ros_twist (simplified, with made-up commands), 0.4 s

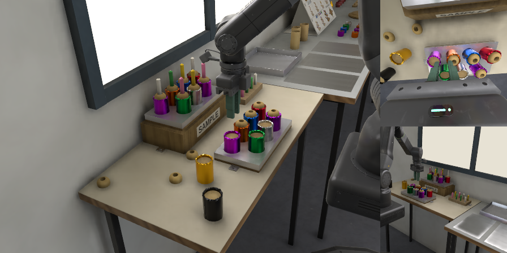R 453 58 129, 0 0 -100, 0 -100 0, 22. Base. Camera 60 863 607, 48 -72 -50, -85 -52 -7

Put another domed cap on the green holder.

twist: {linear: {x: 0.083, y: 0.217, z: -0.066}, angular: {x: 0.00, y: 0.00, z: 0.00}}
gripper: {position: 0.052}
cmd_vel: {linear: {x: 0.000, y: 0.000}, angular: {z: 0.000}}
